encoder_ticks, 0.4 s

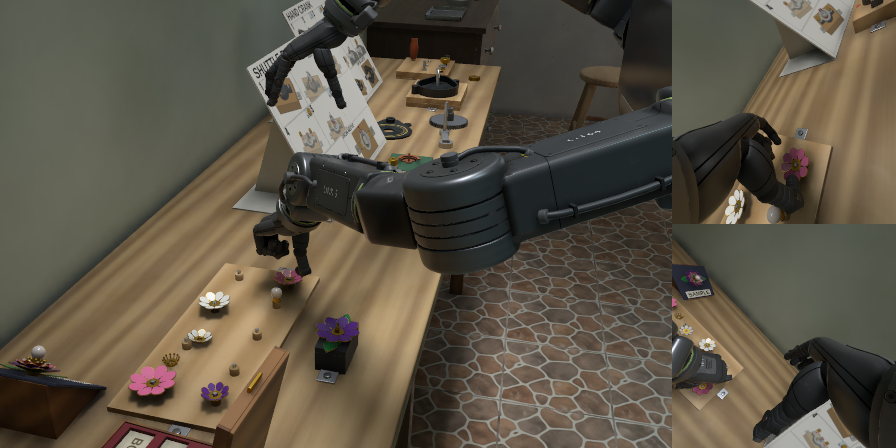R joints 119 26 -111 100 77 -67 78, 566 -57 270, 0 0 -100, 100 0 0, 81, tips 13 -10 103, 18 89 104, 3 90 105, -11 90 102, -24 88 86. L joints 76 28 -97 84 67 -40 21, 580 23 41, 0 -1 -100, -71 71 0, 28, tips 13 -11 92, 13 -68 92, 5 -37 58, -8 -34 52, -18 -33 47. Torso joints 706. Base. Camera 375 938 582, 13 -88 -45, -99 -15 1
3398,2349,780,3190,2925,1285,2935,81,13,-10,103,18,89,104,3,90,105,-11,90,102,-24,88,86,2918,2362,947,3005,2805,1592,2285,28,13,-11,92,13,-68,92,5,-37,58,-8,-34,52,-18,-33,47,706,0,0,2048

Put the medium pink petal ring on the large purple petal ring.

3398,2350,780,3190,2925,1286,2935,81,13,-10,103,18,89,104,3,90,105,-11,90,102,-24,88,86,2914,2361,947,3008,2781,1591,2314,31,13,-11,92,13,-69,92,5,-37,62,-8,-34,55,-18,-33,50,706,0,0,2048
